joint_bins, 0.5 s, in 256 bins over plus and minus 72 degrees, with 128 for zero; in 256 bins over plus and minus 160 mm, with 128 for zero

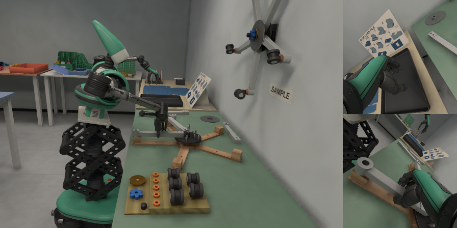R joints 64 118 -73 125 146 -57 -95, 311 -346 67, 6 14 -99, 22 97 15, 34, tips 15 21 124, 21 70 125, 4 70 126, -13 70 122, -28 67 109. L joints 48 103 -24 116 94 -60 17, 482 399 207, 0 0 -100, -100 9 0, 44, tips 15 -17 125, 21 -77 126, 4 -76 125, -13 -77 122, -28 -79 109. Torso joints 172. Base. Camera -56 -1528 590, 33 89 -31, 94 -33 6

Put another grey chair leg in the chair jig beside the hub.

128 129 129 128 128 127 129 118 128 127 128 128 130 128 128 130 128 128 130 128 128 134 128 128 128 128 128 128 128 128 120 128 128 128 128 128 128 128 128 128 128 128 128 128 128 128 128 128 128 128
